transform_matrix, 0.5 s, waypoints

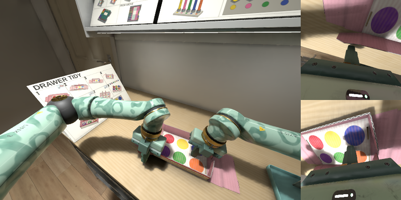R 485 -117 814, 6 21 -98, -23 -95 -22, 0. L 413 81 836, -21 14 -97, -25 -96 -8, 0. Base. Camera 223 18 1238, 82 17 -55, 21 -98 0
right matrix: 0.971 -0.230 0.061 0.485 -0.238 -0.949 0.209 -0.117 0.010 -0.217 -0.976 0.814; gripper: 0.000
left matrix: 0.945 -0.254 -0.205 0.413 -0.229 -0.964 0.139 0.081 -0.233 -0.085 -0.969 0.836; gripper: 0.000
base: 0.000 0.000 0.000

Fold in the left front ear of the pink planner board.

right matrix: 0.971 -0.232 0.058 0.485 -0.239 -0.949 0.207 -0.117 0.007 -0.215 -0.976 0.807
left matrix: 0.968 -0.241 -0.069 0.465 -0.238 -0.970 0.044 0.094 -0.078 -0.026 -0.997 0.834
